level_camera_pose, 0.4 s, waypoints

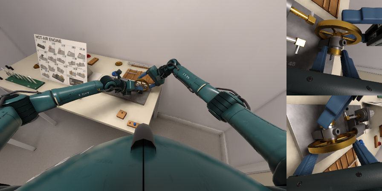R 4 476 504, -75 65 10, -62 -75 24, 77. L -27 484 453, 64 64 42, 76 -57 -30, 31. Base. Head 0 50. Camera 562, 0 77 64, 100 0 0
R501619376425565510438425524077 L493621363564564542576443470031 B500500500 E500500

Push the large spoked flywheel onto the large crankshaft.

R499620373425566506437426524077 L494621367564563545577443471001 E504498
